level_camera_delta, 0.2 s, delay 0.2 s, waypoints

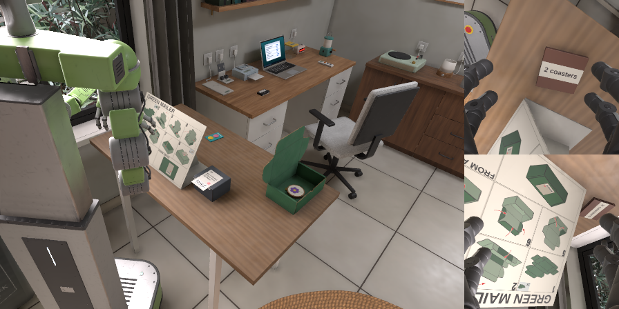R -361 746 1145, 4 84 54, -100 0 6, 116, tips 19 -66 147, 18 66 147, -18 66 147, -18 -65 147. L -557 838 1326, 0 100 -1, 23 1 97, 98, tips 19 57 147, 18 -56 147, -18 -56 146, -18 57 147. Base. Camera 953, 4 60 80, 100 -7 0

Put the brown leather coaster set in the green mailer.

R500500500500500501499t500500500i500500500m500500500r500500500 L526535534501525499501t500500500i500500500m500500500r500500500 B500500500
